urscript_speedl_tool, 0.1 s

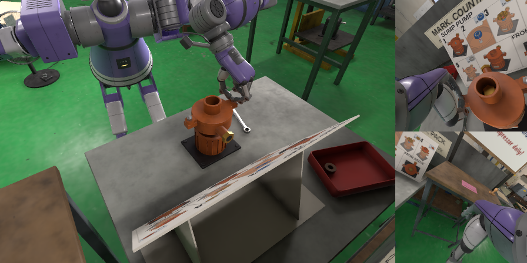R -568 333 358, 0 100 0, 36 0 -93, 96, tips 15 -12 123, 21 106 124, 4 106 125, -13 107 122. L 90 408 519, 0 100 0, -77 0 64, 2, tips 18 -34 106, 18 -58 108, 6 -44 67, -10 -42 59. Base. Camera 550, -1 71 70, 100 2 0

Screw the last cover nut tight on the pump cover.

speedl(in_tool([0.000, 0.000, 0.000, 0.00, 0.00, 0.00]), a=5) # right
rq_move(0) # right
set_thumb([0.000, 0.000, 0.000]) # right
set_index([0.000, 0.000, 0.000]) # right
set_middle([0.000, 0.000, 0.000]) # right
set_ring([0.000, 0.000, 0.000]) # right
speedl(in_tool([0.002, -0.005, 0.003, 0.00, -0.02, 1.62]), a=5) # left
rq_move(255) # left
set_thumb([0.000, 0.000, 0.000]) # left
set_index([0.000, 0.000, 0.000]) # left
set_middle([0.000, 0.000, 0.000]) # left
set_ring([0.000, 0.000, 0.000]) # left
set_base([0.000, 0.000, 0.00])
